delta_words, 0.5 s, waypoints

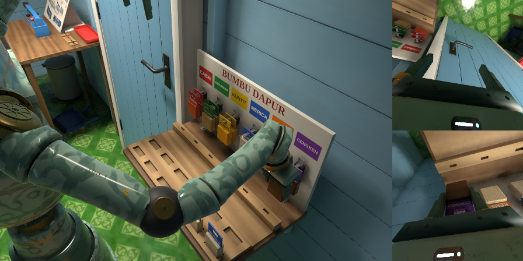R 222 647 538, 25 95 18, -57 0 82, 55. L -189 335 1014, 7 97 22, -69 -11 71, 110. Base. Camera 780, 0 64 77, 100 0 0

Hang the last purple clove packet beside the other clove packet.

R right 22 down 5 away 14 tipright 1 close 8 L right 0 B500500500
